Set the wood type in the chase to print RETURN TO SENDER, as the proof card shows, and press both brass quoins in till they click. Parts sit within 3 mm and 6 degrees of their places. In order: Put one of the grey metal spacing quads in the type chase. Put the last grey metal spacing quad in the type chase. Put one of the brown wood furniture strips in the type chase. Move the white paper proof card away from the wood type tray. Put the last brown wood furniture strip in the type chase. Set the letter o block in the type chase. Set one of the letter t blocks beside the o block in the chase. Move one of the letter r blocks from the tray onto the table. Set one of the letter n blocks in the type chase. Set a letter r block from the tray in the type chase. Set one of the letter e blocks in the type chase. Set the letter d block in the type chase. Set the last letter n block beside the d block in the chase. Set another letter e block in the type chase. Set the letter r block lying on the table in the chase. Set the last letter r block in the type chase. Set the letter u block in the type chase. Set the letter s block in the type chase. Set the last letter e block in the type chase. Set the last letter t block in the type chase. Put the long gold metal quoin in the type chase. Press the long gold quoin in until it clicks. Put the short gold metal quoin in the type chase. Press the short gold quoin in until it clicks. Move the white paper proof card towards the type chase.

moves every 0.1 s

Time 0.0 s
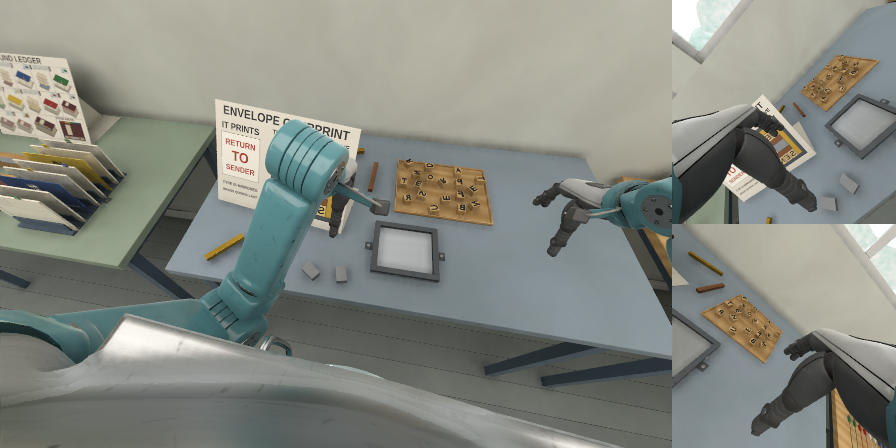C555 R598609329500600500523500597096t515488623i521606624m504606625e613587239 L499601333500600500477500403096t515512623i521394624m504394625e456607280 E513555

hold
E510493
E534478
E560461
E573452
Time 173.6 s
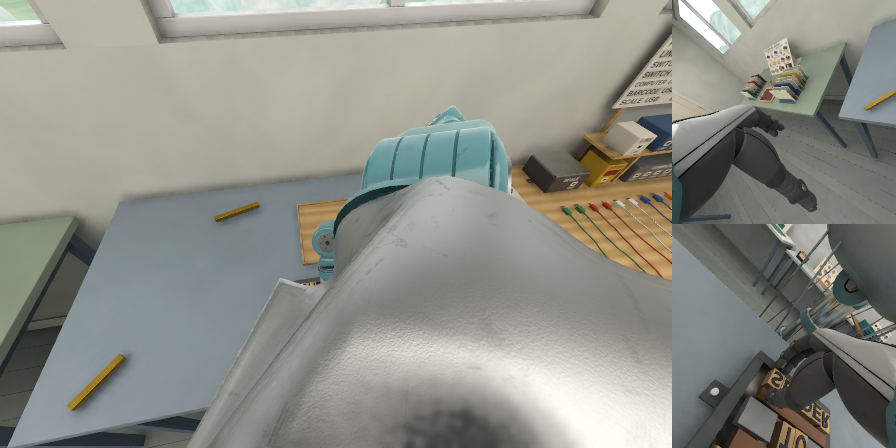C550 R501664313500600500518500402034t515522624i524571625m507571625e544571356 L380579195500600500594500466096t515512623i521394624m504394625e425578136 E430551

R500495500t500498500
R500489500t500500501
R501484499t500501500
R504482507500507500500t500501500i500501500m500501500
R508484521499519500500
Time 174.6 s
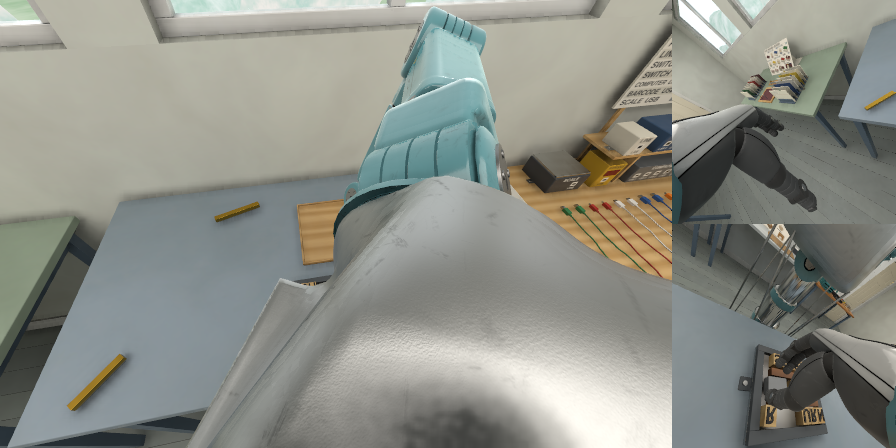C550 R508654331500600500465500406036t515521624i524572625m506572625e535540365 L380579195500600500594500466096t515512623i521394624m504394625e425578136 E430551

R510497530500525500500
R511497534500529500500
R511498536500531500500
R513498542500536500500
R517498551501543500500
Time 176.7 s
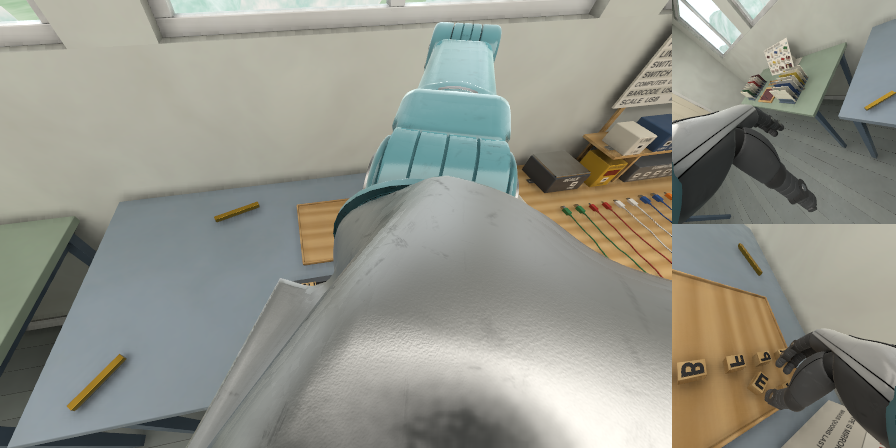C550 R529657398500600500426500568036t515521624i524572625m506572625e541542363 L380579195500600500594500466096t515512623i521394624m504394625e425578136 E430551

R496522495
R495524496
R497518498t500503500i500498500m500497500
R499510499t500505500i500495500m500495500
Rt500505500m500495500
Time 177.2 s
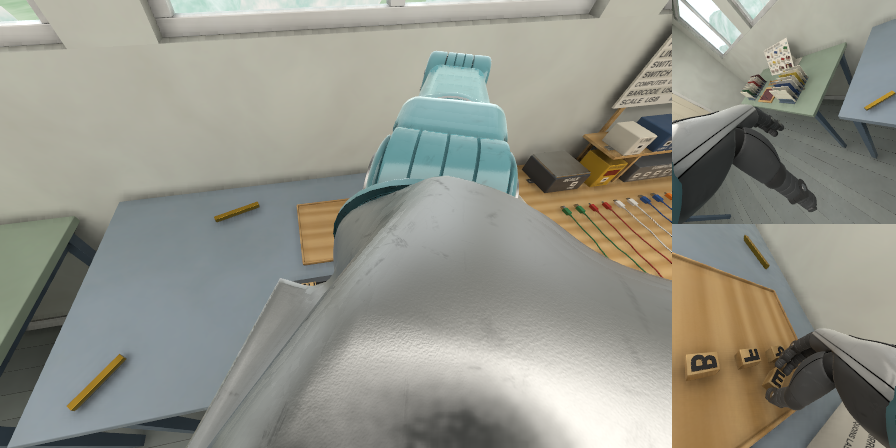C551 R528666396500600500426500568031t515523624i524570625m506570626e542550363 L380579195500600500594500466096t515512623i521394624m504394625e425578136 E430551

Rt500505500i500495500m500495500
Rt500504500i500495500m500495500
Rt500501500i499500500m500499500
Rt500506498i499499499m500498498
Rt501511497i499496499m500496498
Rt501514496i499494498m500494497
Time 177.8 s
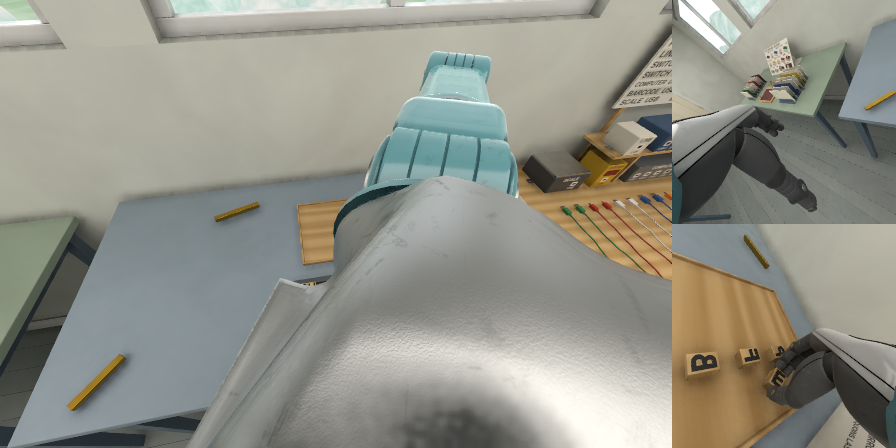C550 R528666396500600500426500568025t515527624i524567625m506566625e542551363 L380579195500600500594500466096t515512623i521394624m504394625e425578136 E430551

R499500500t501512497
R499498500i499493498m500493498
R500494500
R501488500
R501482500
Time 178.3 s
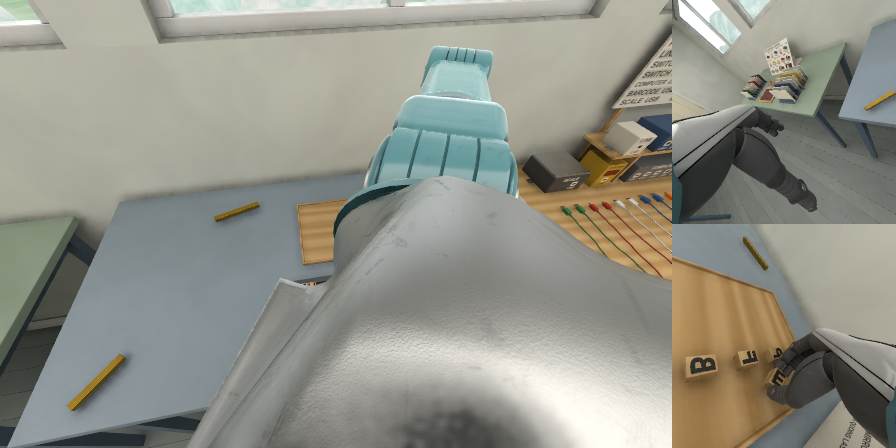C551 R528664396500600500426500568023t516527624i524566625m506566625e542548363 L380579195500600500594500466096t515512623i521394624m504394625e425578136 E430551

R501479491500492500500
R502481474500477500500
R502485460500464500500
R502489451499456500500
R499492448499452500500
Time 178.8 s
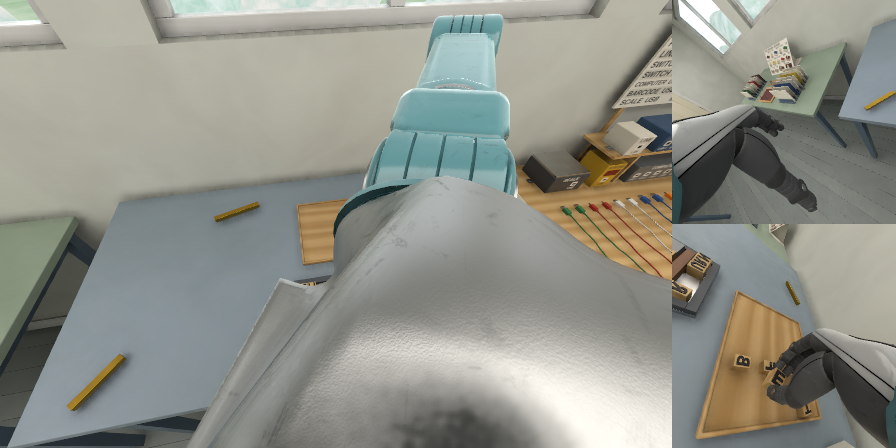C550 R529655385500600501407500537023t516527624i524566625m506566625e541539363 L380579195500600500594500466096t515512623i521394624m504394625e425578136 E430551

R496494449499450500500
R490496451499450500500
R485498454499450500500
R479499459499451500500
R474500464499453500500
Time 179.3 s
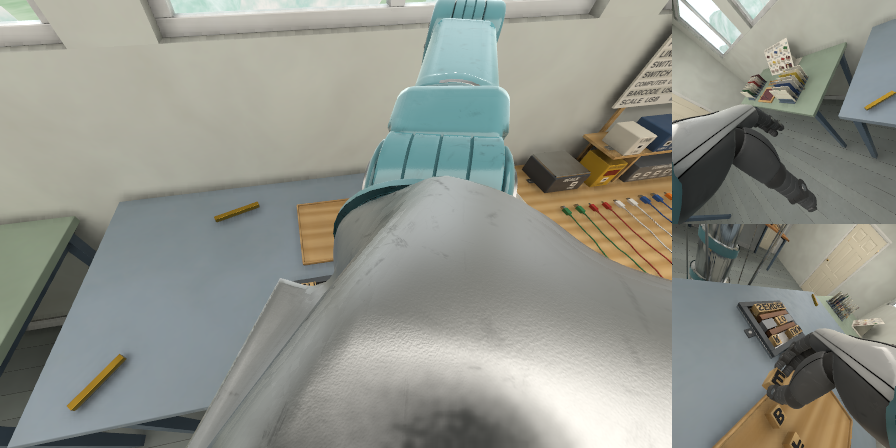C550 R522653357500600500418500443023t516527624i524566625m506566625e539535364 L380579195500600500594500466096t515512623i521394624m504394625e425578136 E430551

R471500469499456500500
R470501475499460500500
R469502478500463500500t500512497i500494499
R468503480500465500500
R468504482500467500500
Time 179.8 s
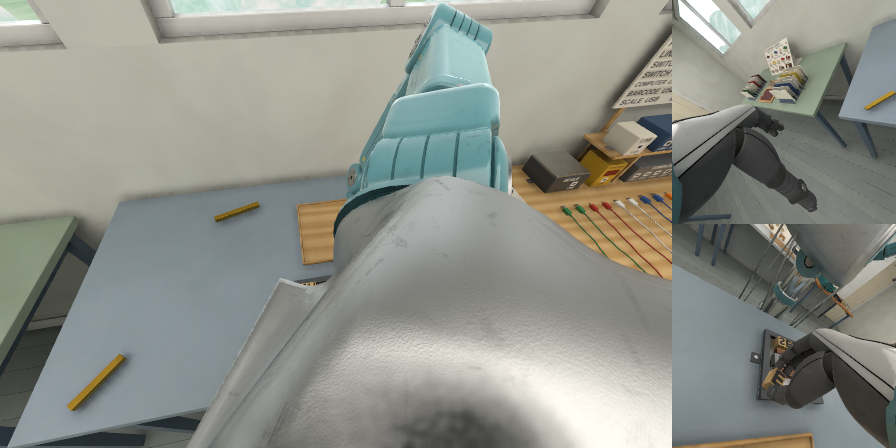C550 R507653343500600499476499403023t515527624i524566625m506566625e537541365 L380579195500600500594500466096t515512623i521394624m504394625e425578136 E430551

R470506485500468500500
R475508489501474500500
R481510493502481500500
R488507496501489500500
hold
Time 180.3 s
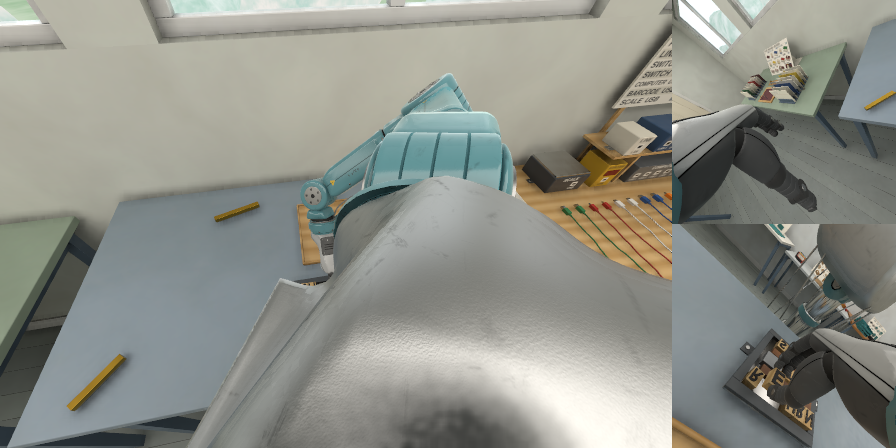C550 R495657338500600500516500401023t515527624i524566625m507566625e538561361 L380579195500600500594500466096t515512623i521394624m504394625e425578136 E430551

hold
hold
hold
R500508499
R500515499
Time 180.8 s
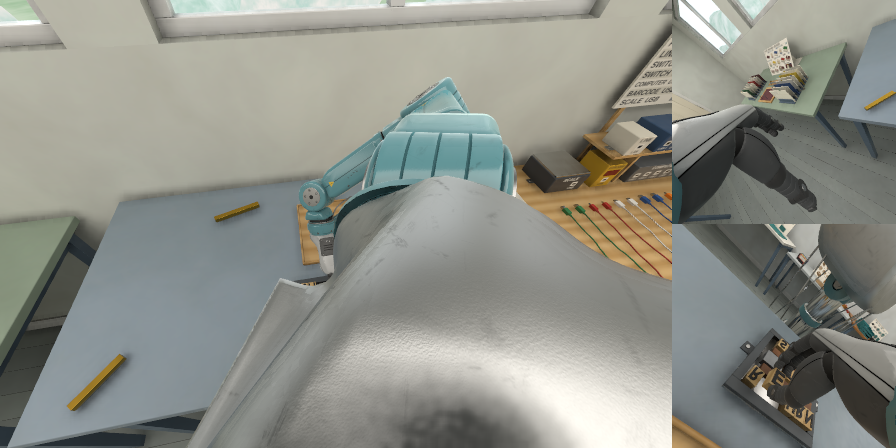C550 R495658337500600500518500402023t515527624i524566625m507566625e538563361 L380579195500600500594500466096t515512623i521394624m504394625e425578136 E430551

R500517499
R500514500
R502509500
R504505501t500509498i499496499m499495498
R504502501t500503500i500499500m500498500
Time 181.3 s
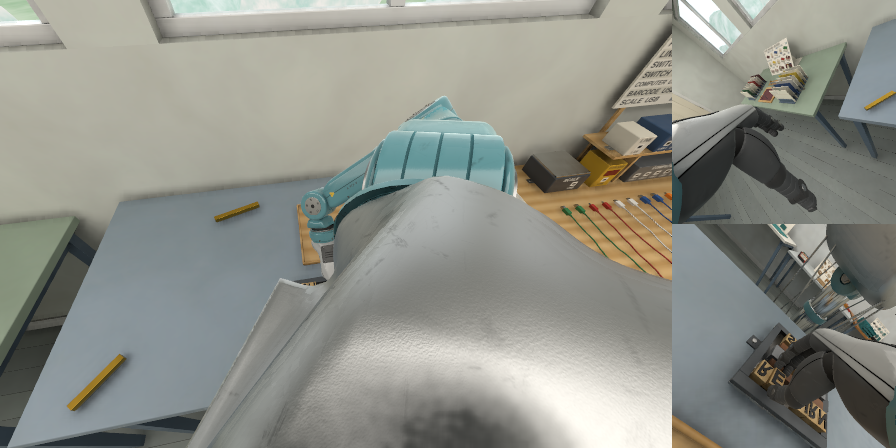C550 R495664337500600500518500402023t515527624i524566625m507566625e538568359 L380579195500600500594500466096t515512623i521394624m504394625e425578136 E430551

R503500501t500499500i500501500m500501500
Rt500499500m500502500
Rt500499500i500502500m500502500
Rt500498500i500503500m500503500
Rt500497500i500503500
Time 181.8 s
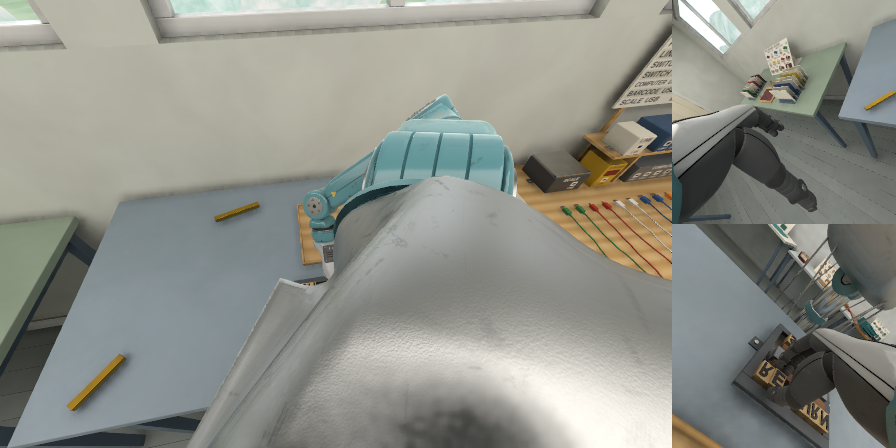C550 R496664338500600500518500402028t515525624i524568625m506568625e539568359 L380579195500600500594500466096t515512623i521394624m504394625e425578136 E430551

Rt500498500m500503500
Rm500501500
R500498500
R500495500
R500490500m500501500
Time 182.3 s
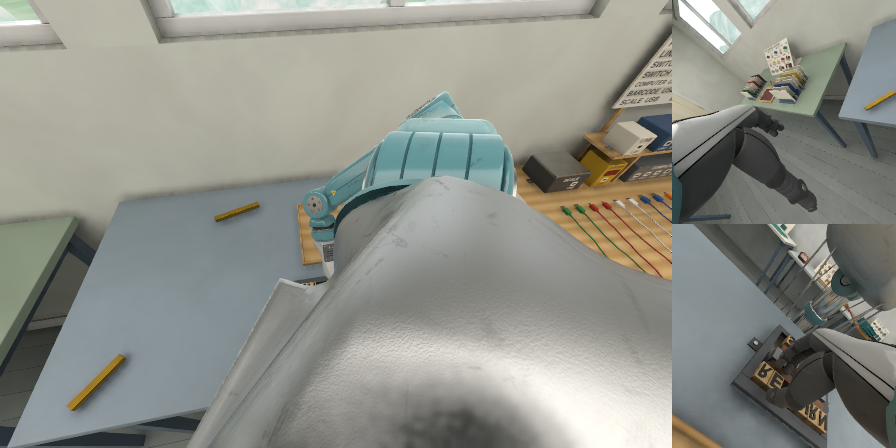C550 R496663337500600500518500402032t515523624i524570625m506570625e539567359 L380579195500600500594500466096t515512623i521394624m504394625e425578136 E430551

R500485500
R505482509500494500500t500498500i500502500m500502500
R513481525500483500500
R521484540500472500500
R526488551500464500500
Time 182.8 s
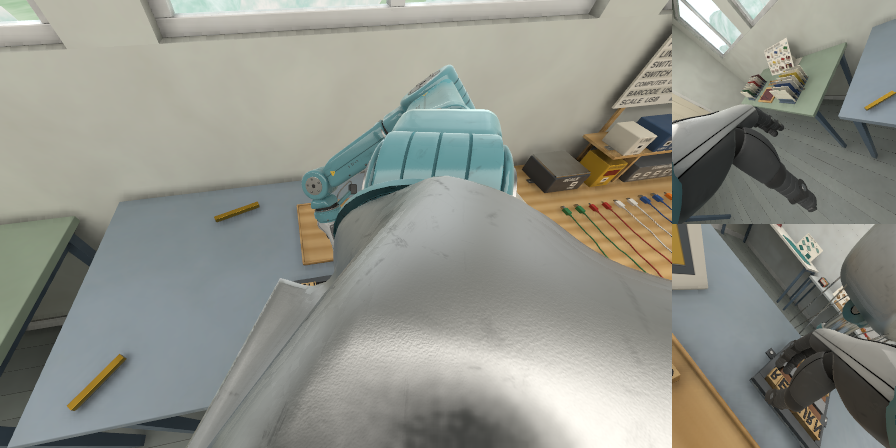C550 R503654350499600500545500411036t515521624i524572625m506572625e538558362 L380579195500600500594500466096t515512623i521394624m504394625e425578136 E430551

R530492556500460499500
R531495558500459499500
R531497558501459500500
R532498558501459500500
R532500558501459499500
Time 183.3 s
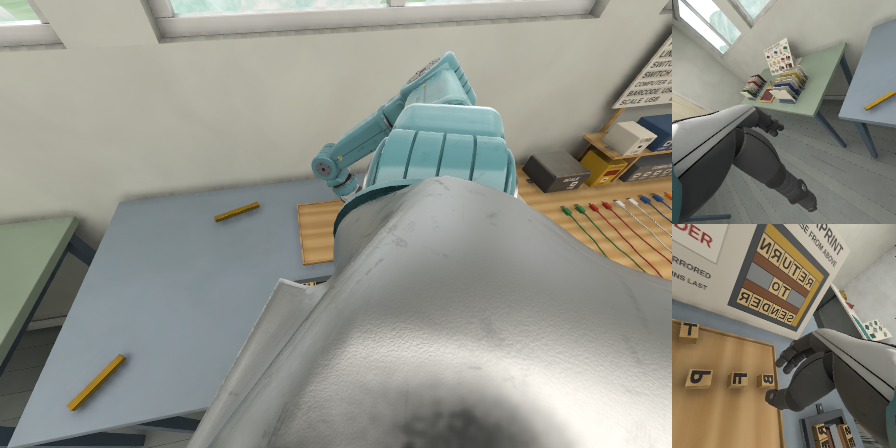C550 R519652380499600499593500465036t515521624i524572625m506572625e537554364 L380579195500600500594500466096t515512623i521394624m504394625e425578136 E430551

R531502558501459499500
R530505556501460500500
R529507553501462500500
R524508543501469500500
R515510528501479500500
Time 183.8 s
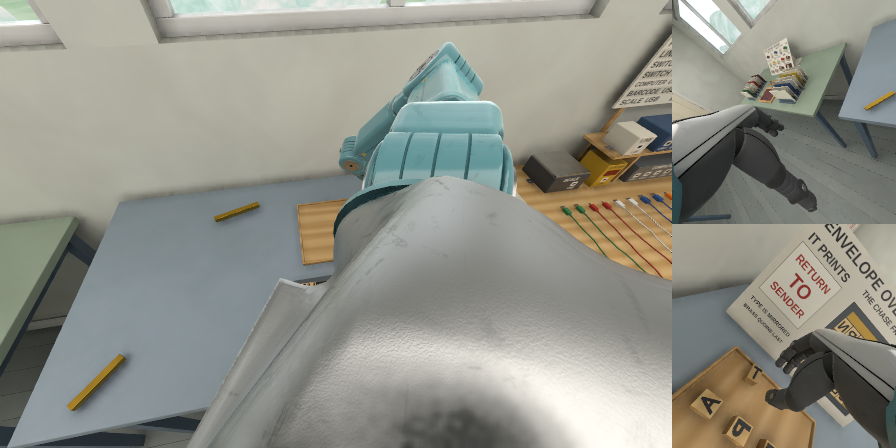C551 R533655406500600499596500527036t515521624i524572625m506572625e538551364 L380579195500600500594500466096t515512623i521394624m504394625e425578136 E430551

R508509515501488500500
hold
R501501502
hold
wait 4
R499501499
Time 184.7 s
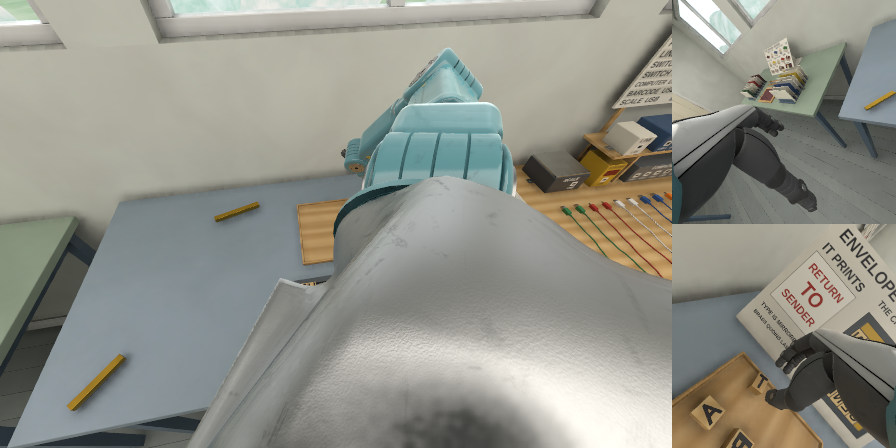C550 R534657408500600500594500533036t515521624i524572625m506572625e538553363 L380579195500600500594500466096t515512623i521394624m504394625e425578136 E430551

hold
hold
hold
R499511504
R498522507
R499524505
